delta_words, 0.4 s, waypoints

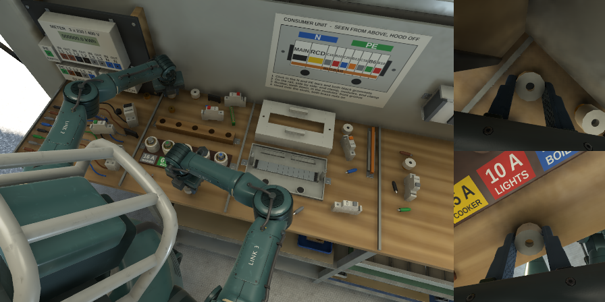R -136 915 402, 1 100 1, 87 0 -50, 34. L -232 912 813, -8 95 29, 96 0 27, 35. Base. Camera 943, -1 86 51, 100 1 0

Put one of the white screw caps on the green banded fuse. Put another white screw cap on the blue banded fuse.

R up 35 tipaway 0 close 34 L up 32 tipaway 0 close 35 B500500500
